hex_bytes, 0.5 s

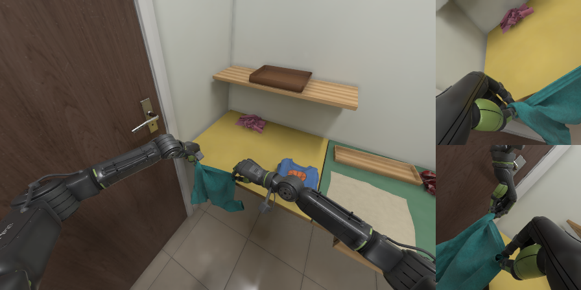R 67 527 419, -39 81 43, -65 -57 49, 0, tips 13 37 125, 17 51 126, 6 45 63, -10 43 56, -22 42 51. L -102 528 496, 3 100 8, -36 8 -93, 0, tips 18 -46 123, 21 -61 125, 3 -49 126, -13 -50 122, -28 -51 110. Base. Head 4 41. Camera 622, 0 65 76, 100 0 0

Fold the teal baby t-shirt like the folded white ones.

80D8067FC8007F87FBFFF8008008008008008008008008008008008008008008007FA8087FD807804800FFF800800800800800800800800800800800800800800800A9F675800800800
